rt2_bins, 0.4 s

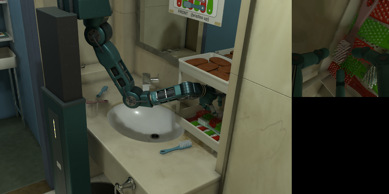R 525 -364 127, 58 -7 -81, -80 16 -58, 49, tips 0 -33 152, 29 16 152, -29 16 153. Base. Camera -636 -1215 855, 57 69 -43, 78 -63 3

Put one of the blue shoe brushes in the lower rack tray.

0 105 126 129 131 130 119 165 128 126 128 129 129 128 128 129 128 128 128 128
